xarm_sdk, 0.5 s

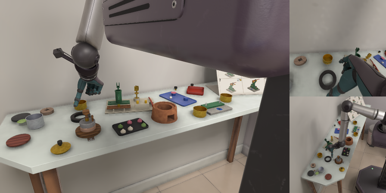R 559 185 93, 21 30 -93, 83 -56 0, 72, tips 15 -12 123, 15 106 124, 6 44 74, -10 40 66, -21 39 60. Base. Camera -145 239 352, 85 -39 -36, -42 -91 0
arm.set_servo_cartesian([559.0, 185.1, 93.2, 179.9, -21.7, 56.0])
arm.set_gripper_position(636)
arm.move_thumb(15.1, -12.3, 123.0)
arm.move_index(15.3, 105.6, 123.7)
arm.move_middle(6.0, 43.5, 74.2)
arm.move_ring(-9.7, 40.0, 66.2)
arm.move_little(-20.9, 38.7, 60.0)
base.move(0.0, 0.0, 0.0)

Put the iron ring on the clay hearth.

arm.set_servo_cartesian([564.8, 189.6, 75.4, 179.9, -21.5, 56.4])
arm.set_gripper_position(635)
arm.move_thumb(14.9, -12.0, 123.1)
arm.move_index(15.4, 105.7, 124.1)
arm.move_middle(5.9, 43.3, 74.7)
arm.move_ring(-9.8, 40.1, 66.0)
arm.move_little(-20.7, 38.3, 60.2)
base.move(0.0, -0.1, 0.0)
